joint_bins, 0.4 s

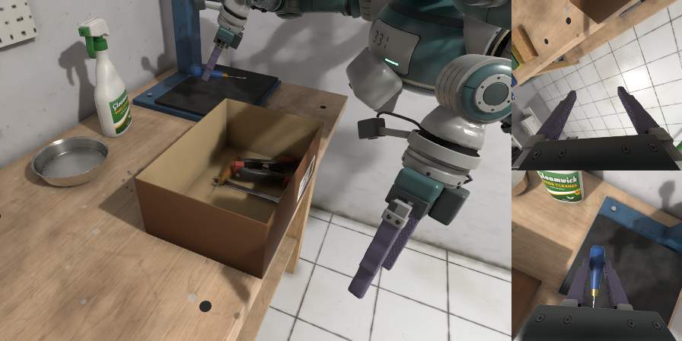R joints 63 59 -52 105 -123 96 59, 418 -321 1002, 37 -20 -91, -41 -91 3, 26. L joints 92 71 -83 101 -103 86 -37, 396 359 1023, 31 13 -94, -86 -38 -34, 80. Torso joints 577. Camera 638 529 1368, -32 -72 -62, -93 37 5

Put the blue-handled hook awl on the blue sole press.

100 138 123 108 111 96 142 0 128 128 128 128 128 128 128 255 128
